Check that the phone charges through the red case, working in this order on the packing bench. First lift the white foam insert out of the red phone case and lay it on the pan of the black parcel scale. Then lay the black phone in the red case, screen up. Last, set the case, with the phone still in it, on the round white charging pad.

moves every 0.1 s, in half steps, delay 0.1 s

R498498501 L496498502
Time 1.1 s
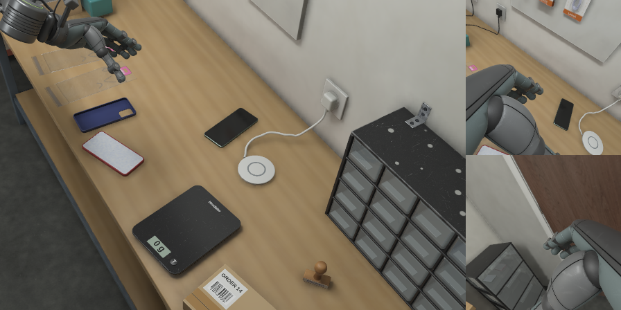C547 R428722222570545556566491425114t518487647i525624648m505625649r485625645l467623622e289697228 L451698502572566480488484402115t518513647i525376648m505376649r485375645l467377622e365682553

Lm500502500
Li498500500m500523498r500513501l500503501
Li495500500m500552482r500549492l502526508
Li494500499m502562455r502569465l507563495
Lm503543450r503556438l509570461
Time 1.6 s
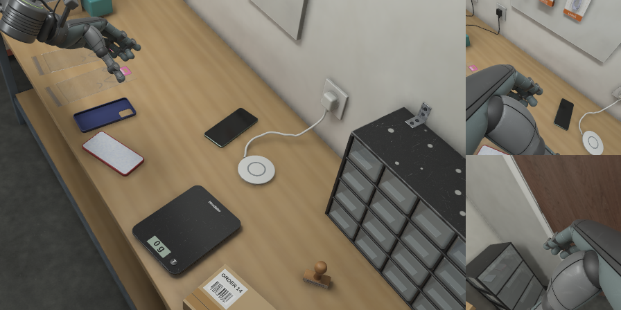C547 R428723222570545556566491425114t518487647i525624648m505625649r485625645l467623622e289697228 L451698502572566480488484402104t518513647i523376648m504405644r485398645l467387626e365682553

Lm502517467r502524447l506542446
Lm501504487r501503473l501510460
Lm500501493l500499486
Lm500500494
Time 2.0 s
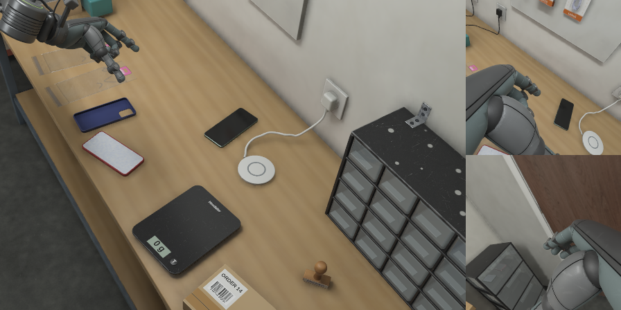C547 R428723222570545556566491425114t518487647i525624648m505625649r485625645l467623622e289697228 L451698502572566480488484402083t518513647i519376647m507448594r488452581l475455577e365682553

L499500503t500496501i499506502r500500499l501499496
L501508502504506498500t500493501i499511502m500500499
L501520502508514499500t500490501i500513501
L502536499514524498500t500490500i500511500
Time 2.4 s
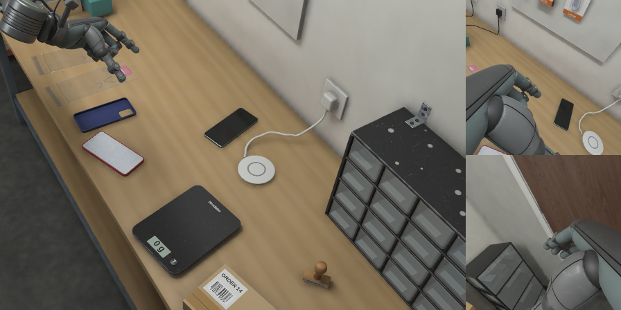C547 R428723222570545556566491425114t518487647i525624648m505625649r485625645l467623622e289697228 L451699502572566480487484402076t518509648i518382649m507448588r488452579l475454572e364682553

L503546501519532499500t500490500i500510500
L502554499521536498500t500490500i500510498
L502556499523540497500t500490499i500510492
L502556499524540496500t500490494i500510486
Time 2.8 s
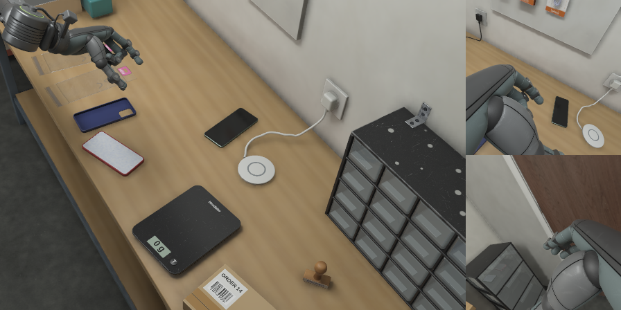C547 R428722222570545556566491425114t518487647i525624648m505625649r485625645l467623622e289697228 L452706501569568475471494404055t518495648i518398649m507448589r488452579l475454571e357685554

L502556499524540496500t500490487i501509484
L501556497524540496500t501490483i502508489
L501556497524540496500t501492486i502508495
L499554498524540496500t501492493i501509499
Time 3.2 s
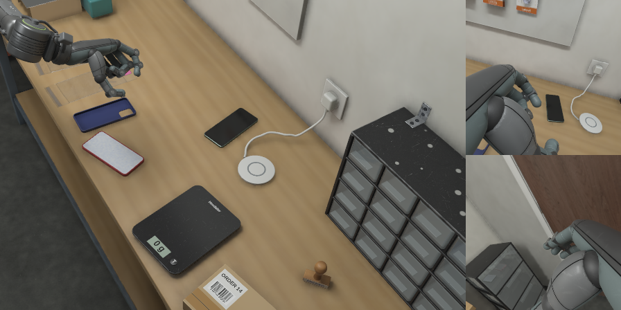C547 R428722222570545556566491425114t518487647i525624648m505625649r485625645l467623622e289697228 L453716501563571469450507414033t519481635i519412631m507448589r488452579l475454571e346689555

L499554498524540496500t501491498i501510500
L497554499523540497500t501491499i501511500
L498554496523542497500i501505500
L498552496523542497500t500494500i500505500
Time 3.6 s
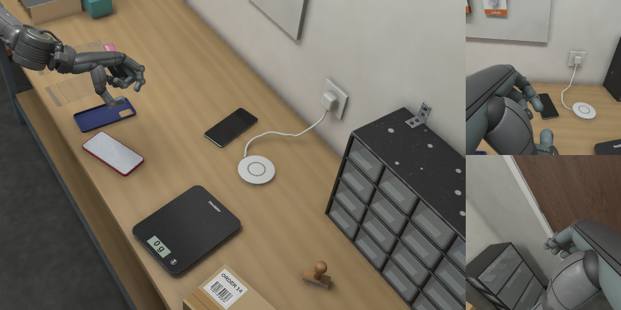C547 R428722222570545556566491425114t518487647i525624648m505625649r485625645l467623622e289697228 L453725500557575466432520430016t520470628i521424630m507448588r488452579l475454571e338693555

L498552496524540496500t500493500i500504500
L497550497524540496500i500501500
L497552497525540498500t500500499i501505498m500500499r500500499l500500499
L496550495523540499500t500503500i500501500m500499500r500501500l500500499
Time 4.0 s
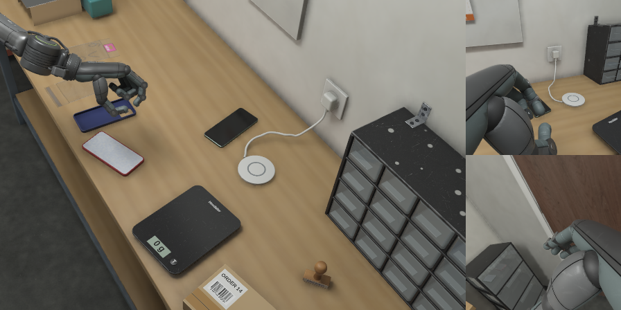C547 R428723222570545556566491425114t518487647i525624648m505625649r485625645l467623622e289697228 L453735499549579464418529452005t521461628i521429630m507448588r488452579l475454571e332696553

L495550493523540499500t500499500m500500501r500500501l500500501
L495548493523540497500t500496500m500500501r500500501l500500501
L493548494523540497500
L494546496523538497500t501497499i501504498m500500499r500500499l500500499
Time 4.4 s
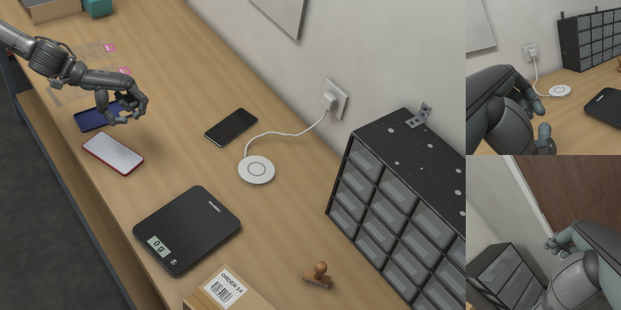C547 R428722222570545556566491425114t518487647i525624648m505625649r485625645l467623622e289697228 L452744498541584465409535477004t521461628i521430630m507448589r488452579l474454571e330700552

L494542496523538497500t500500501i500500499m500500499r500500499l501500500
L494540496521536498500t500499500i500501499
L491540495521536498500i500499501m500500501
L491540495521536498500t500499500i500499501
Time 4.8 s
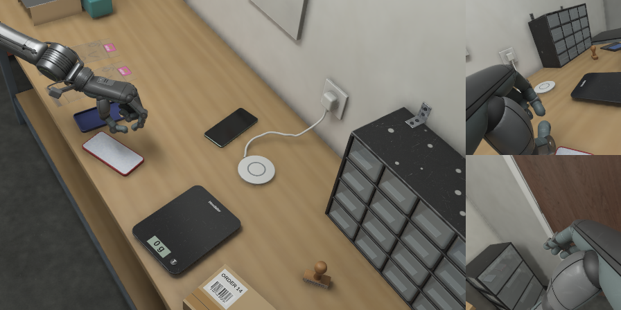C547 R428722222570545556566491425114t518487647i525624648m505625649r485625645l467623622e289697228 L451752497535588468407538502002t521459628i522431629m508448588r488452578l475454571e330704549

L491540493523536497500
L491540493523536497500
L490542491523538497500
L488542492523540497500
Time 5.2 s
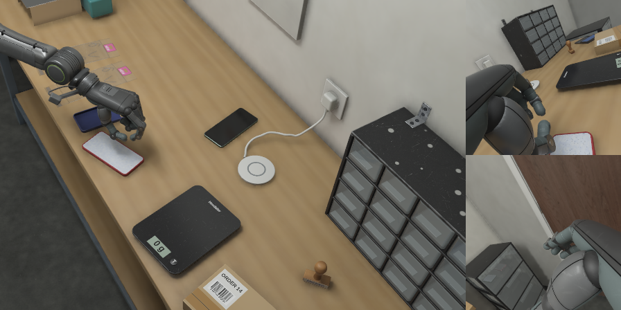C547 R428722222570545556566491425114t518487647i525624648m505625649r485625645l467623622e289697228 L449760496530591472411537526001t521458628i522430630m508448589r488452578l475454571e332708547

L490540491521538498500
L489534494519534499500
L491528493516526497500
L491520495513520499500
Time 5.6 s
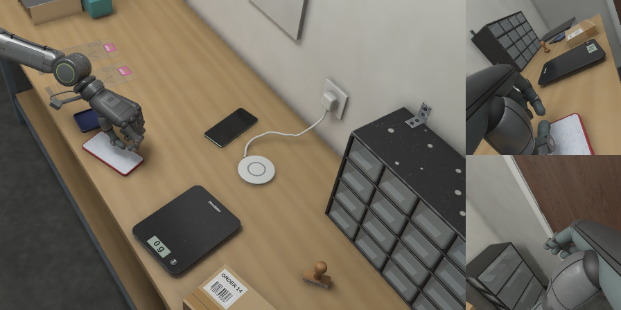C547 R428723222570545556566491425114t518487647i525624648m505625649r485625645l467623622e289697228 L448767495526594478419533549001t521458628i522430630m508448589r488452578l475454571e334713544

hold
hold
hold
hold
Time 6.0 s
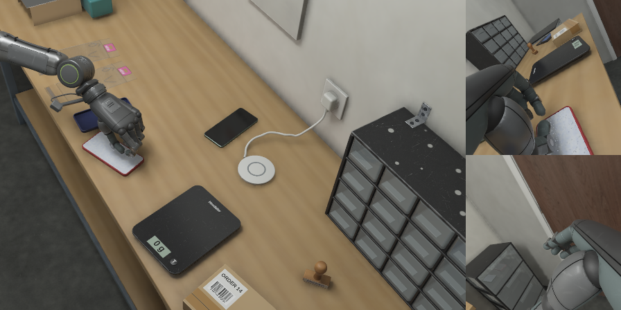C547 R428723222570545556566491425114t518487647i525624648m505625649r485625645l467623622e289697228 L447770494524595481424531558001t521458628i522430630m508448589r488452578l475454571e335714543

hold
hold
hold
L497498503
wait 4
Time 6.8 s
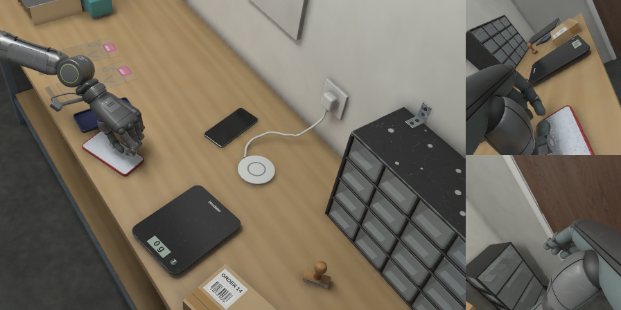C547 R428722222570545556566491425114t518487647i525624648m505625649r485625645l467623622e289697228 L447770494524595481424531558001t521458628i522430630m508448589r488452578l475454571e335714543

L504516494504502505500
L508532488508502510500
L512542486509500511500
L509538490508500510500
L504532494506500508500
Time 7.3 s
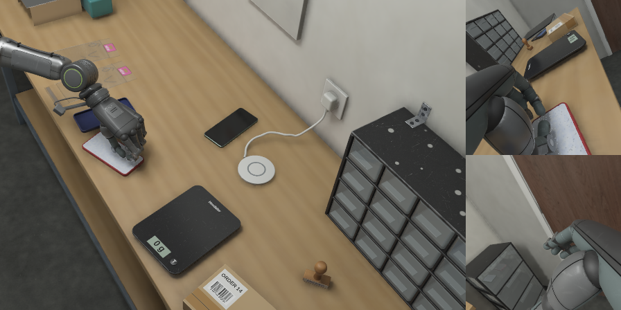C547 R428723222570545556566491425114t518487647i525624648m505625649r485625645l467623622e289697228 L448774493520597484424526559001t521458628i522430630m508448589r488452578l475454571e338719540

L501522497
L497514499503500503500
L498510501t500501501
hold
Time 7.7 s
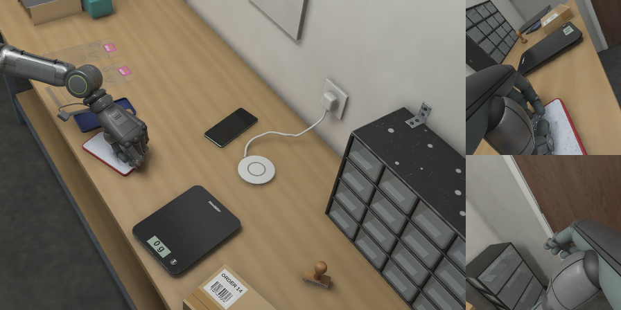C547 R428722222570545556566491425114t518487647i525624648m505625649r485625645l467623622e289697228 L448778492516598487423521560000t520457627i522430630m508448589r488452578l475454571e340722537

hold
Lt500502502
Lt500503503i499500500
L496508502502500504500t501506503i499498500
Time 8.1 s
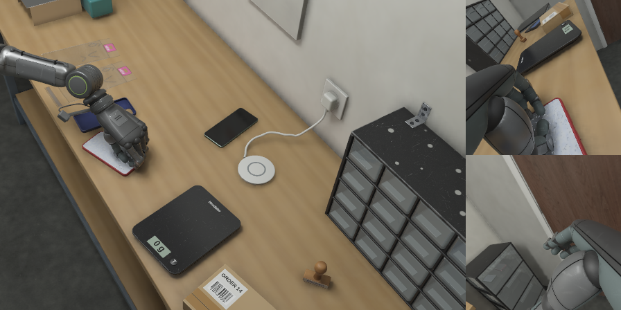C547 R428723222570545556566491425114t518487647i525624648m505625649r485625645l467623622e289697228 L448778492516598488422520560000t520457627i522430630m508448589r488452578l475454571e340722537

L494508502507500510500i499497500
L493508505511500515500t501508503i499496500
L492510506510500513500t501510503i499494500
L490510507509500511500
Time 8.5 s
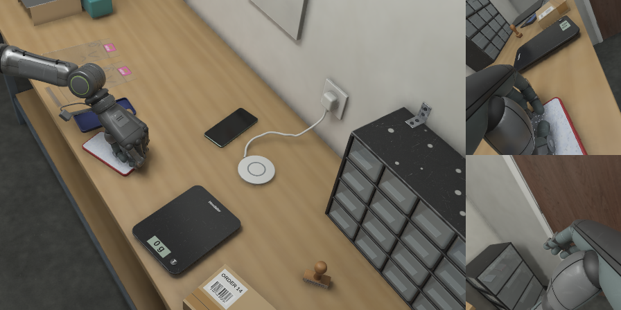C547 R428723222570545556566491425114t518487647i525624648m505625649r485625645l467623622e289697228 L448778492510599492422513561004t521459627i521428628m508448589r488452578l475454571e342722536

L490510507506500508500t500512502i498492501
R497496503 L490510508t500511502i498492502
L490510508502500504500t500513502i498490502
L490510508502500504500t500513503i497489503
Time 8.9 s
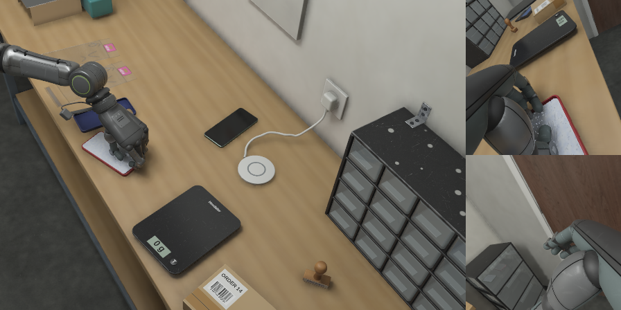C547 R428723222570545556566491425114t518487647i525624648m505625649r485625645l467623622e289697228 L446778493506600495421508561013t521466627i521424627m508448589r488452578l475454571e344722536

L490510508t500514502i497487503
Lt500515502i497486503
L492512508503498501500i497486503
L494512507
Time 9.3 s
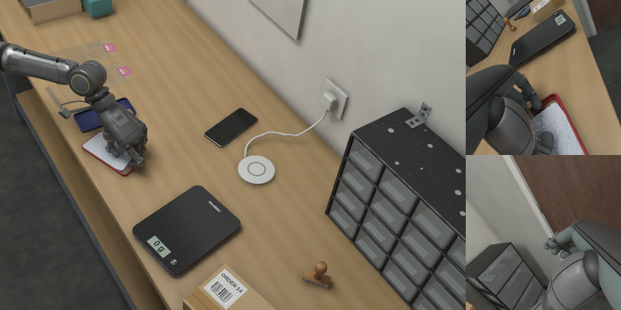C547 R427723222570545556566491425114t518487647i525624648m505625649r485625645l467623622e289697228 L445778494505600496421506561026t520476628i520416628m508448589r488452578l475454571e344721537

L494512507501500502500t499509502i497488503
hold
hold
Lt500508501i497490503
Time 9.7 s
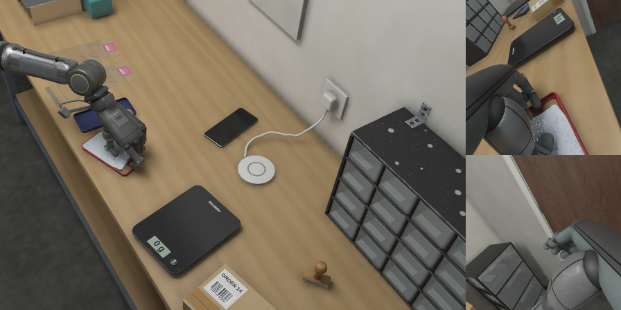C547 R427723222570544556566491425114t518487647i525624648m505625649r485625645l467623622e289697228 L445778494504600497421505562028t519476628i520414628m508448589r488452578l475454571e344721537

Lt500507501
Lt500504501i499495503
L493514509t500497500i500502501
L488514512i500504501
L485514515502498504500t500498501
L487512514505498507500t501499501i501504501
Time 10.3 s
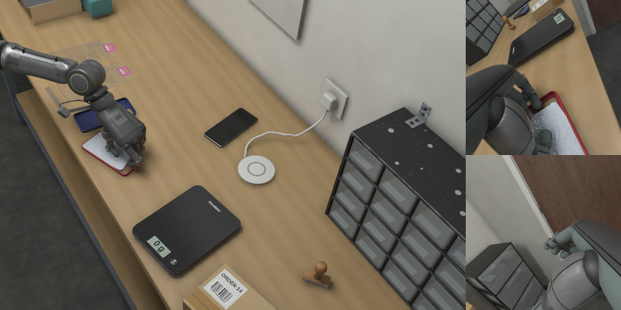C547 R428723222570544556566491425114t518487647i525624648m505625649r485625645l467623622e289697228 L444778495504600497421505561021t519471626i520417629m508448589r488452578l475454571e343721538

L488512512506500508500t501499502i501504501
L489510509508500508500t501498501i501505500
L489512509507500510500t500498501
L489514511507500510500t500496501i500504501
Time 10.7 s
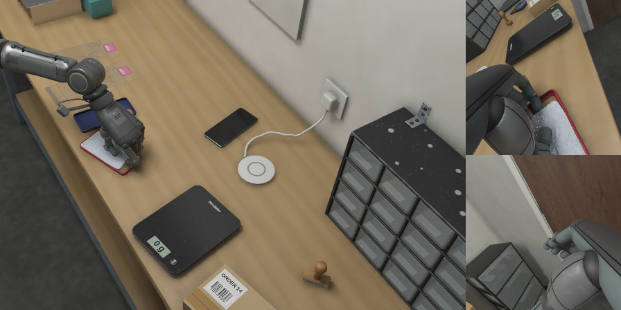C547 R427723222570544556566491425114t518487647i525624648m505625649r485625645l467623622e289697228 L443778496501600500421501561016t520468627i521421629m508448589r488452578l475454571e343720538

L489514511506500508500i500504501
L489514511t500496500i500506500
L489514511t500494500i500505500
L488514514t501497500i501506500
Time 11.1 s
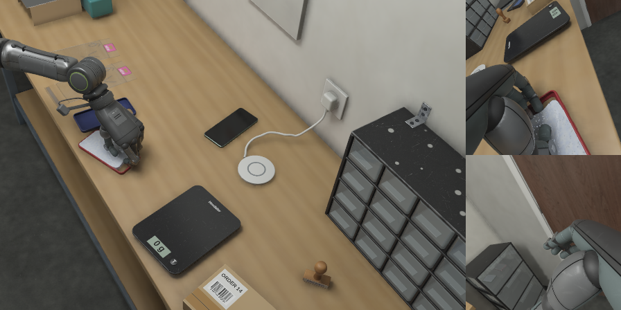C547 R427723222570544556566491425114t518487647i525624648m505625649r485625645l467623622e289697228 L442777496499600501421498561010t520463628i521423630m508448589r488452578l475454571e344720538

L488514514501500502500t500495500i501509500
L488514514t500500499i500505500
L488512512500500500500t500499500i501505500
L488512512498498501500t500499500i500505500
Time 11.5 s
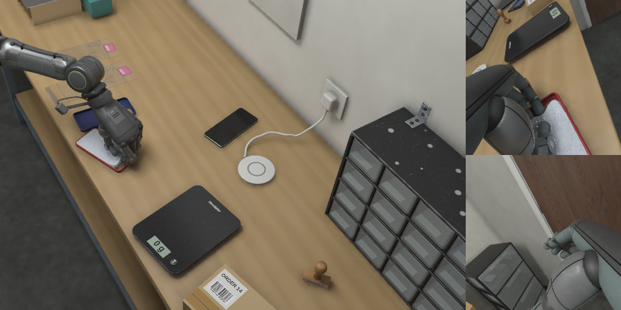C547 R427723222570544556566491425114t518487647i525624648m505625649r485625645l467623622e289697228 L441777497500600501421499562005t520460628i521427630m508448589r488452578l475454571e343719539

Lt500497500
L492512508501500502500t500496500i500505500
Lt500496500i501505500
Lt500496500i501505500
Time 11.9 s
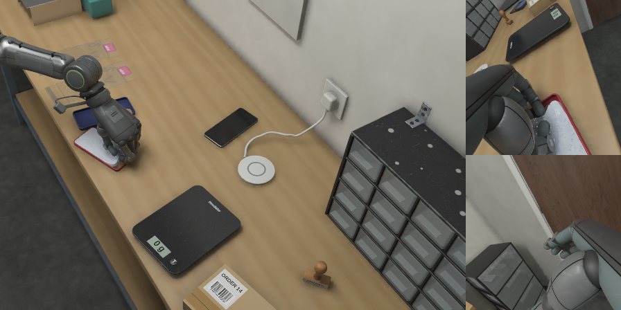C547 R427723222570544556566491425114t518487647i525624648m505625649r485625645l467623622e289697228 L440777498501600499421501561000t520458628i521430630m508448589r488452578l475454571e341718540

Lt500496500i501505500
L494512507t500496499i500505500
Lt500495499i500505500
L501510502t500495499i500505499
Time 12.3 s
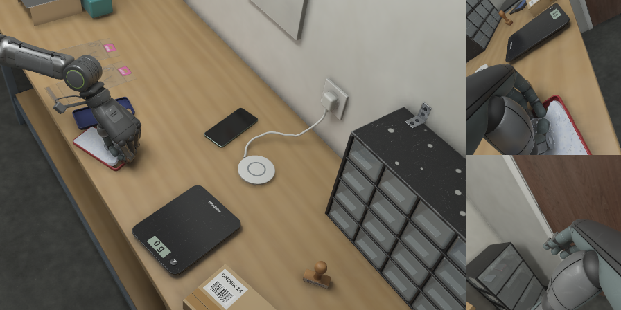C547 R427723222570545556566491425114t518487647i525624648m505625649r485625645l467623622e289697228 L440777498501600499421501561000t520455629i522434630m508449589r488452578l475454571e341718540

L511506495t500495499i501506499
L521500487t501495499
L526492480t501498499i500500499
L526482480t501494496i501504497m500500498r500500499l500500499
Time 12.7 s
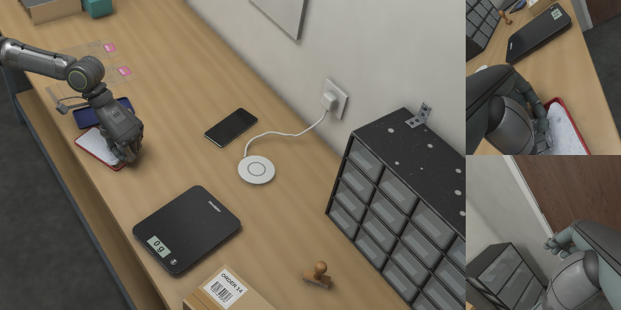C547 R427722222570545556566491425114t518487647i525624648m505625649r485625645l467623622e289697228 L442777496500600500421500561000t520453630i522437630m508449589r488452578l475454571e343719539

L523470482500500500500t501490494i501508495m500500496r500500496l500500497
L511454491499500498500t502489494i502510495l501500497
L496442502498500494500m500500496r500500496l501499497
L485420511495500493500m500500496r500500497l501499497
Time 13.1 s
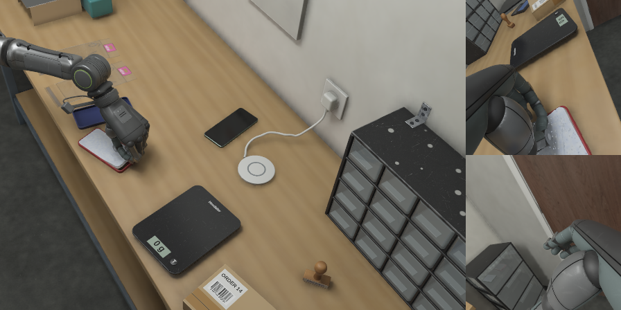C547 R428722222570545556566491425114t518487647i525624648m505625649r485625645l467623622e289697228 L446772494500600500421500561000t521450628i523439629m508448585r488452575l475453568e347719538

L477402518492500490500t501491495m500500496r500500497l500499497
L474386520492500490500m500500496r500499497l500500497
L474382520492500490500m500500496r500499497l500500497
L475386517492500490500m500500496r500499497l500499497
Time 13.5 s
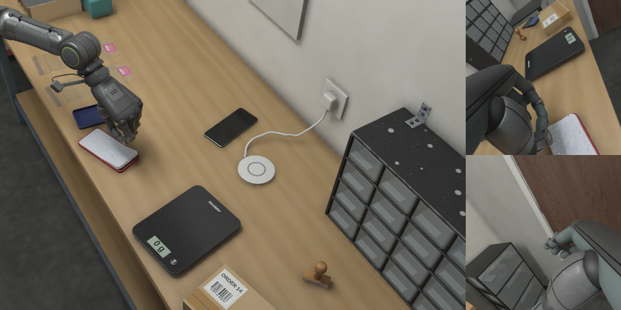C547 R428722223570545556566491425114t518487647i525624648m505625649r485625645l467623622e289697228 L443755496506600496421507561000t520450628i524438629m508448579r489452571l475452564e345703549

L478396514492500490500m500499497r499499497
L481412512492500492500t501494497i500505498m500499497r499499497l500499497
L488444507t500499499i499500500l500499498
L493472503t501500499m500499501r500498500l500499500
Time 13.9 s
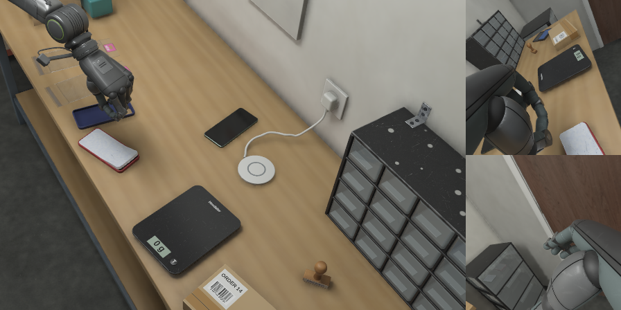C547 R428722223570545556566491425114t518487647i525624648m505625649r485625645l467623622e289697228 L440738498511599493422513561000t520450628i523438629m508447575r488451567l474451560e343672560

Lm500500503r500499503l501500503
Li501501499m500500504r500500504l501501504
Lm500501504r500501503
Lt500498499r500501502
